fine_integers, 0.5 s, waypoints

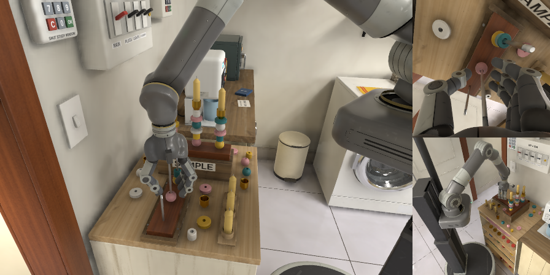R 454 416 81, -3 -2 -100, -42 -91 3, 42, tips 0 -33 176, 30 30 178, 0 32 178, -30 30 178. Base. Camera -44 728 564, 65 -59 -48, -66 -75 2
45376,41564,8059,30432,-6770,-328,4206,0,-3339,17580,3035,2971,17760,0,3197,17798,-3034,2994,17771,0,0,0

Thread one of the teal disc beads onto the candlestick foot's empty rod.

45342,41407,20432,30421,-6776,-401,4322,0,-3394,17573,3034,3114,17782,0,3202,17848,-3034,3082,17784,-4,-1,-1
